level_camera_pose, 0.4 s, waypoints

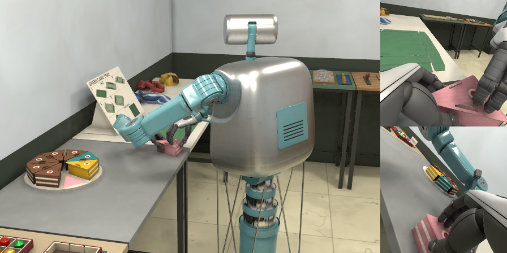R -63 742 2007, -32 94 -13, -88 -34 -33, 35, tips 14 22 125, 21 72 125, 4 71 126. L -122 770 2041, 71 67 -22, -23 -7 -97, 31, tips 13 -21 125, 21 -68 125, 4 -66 125. Base. Camera 1598, 0 31 95, 100 0 0
R484685752468594487412466467035t500500500i500500500m500500500 L469692760571567478477493403031t500500500i500500500m500500500 B500500500

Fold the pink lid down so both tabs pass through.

R494679752468594488412466466079t499475499i500523500m500525500 L471693760563575480476495403035t500503500i501498501m500498500
